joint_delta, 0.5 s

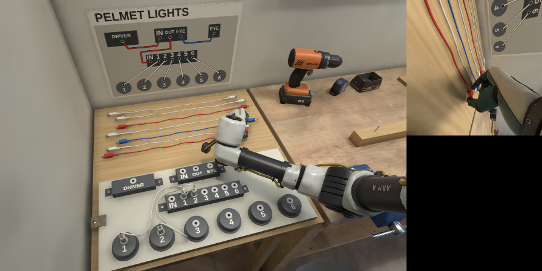R joints 2 30 81 -24 -81 38, 335 -586 18, -46 -45 -76, 67 -74 4, 10, tips 15 29 124, 15 65 126, 6 43 74, -10 40 66, -22 39 59. Torso joints 455. Base. Camera 245 47 677, 24 -62 -74, -92 -40 4

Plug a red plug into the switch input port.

R503498487498511504494t500504500i500495500m500500500r500500500l500500500 B500500500
